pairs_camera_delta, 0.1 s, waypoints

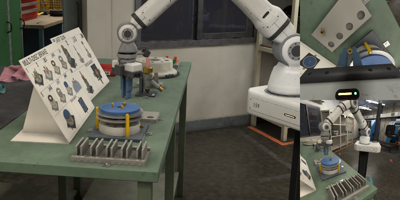R -85 -19 1791, -3 96 26, 70 20 -68, 12. Base. Camera 545, 2 -97 -25

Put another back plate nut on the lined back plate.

position x=-31 y=-6 z=-93 rotation rx=+1.6 ry=-59.6 rz=-15.9 grip=-12 | base forward=+0 left=+0 turn_left=+0.1
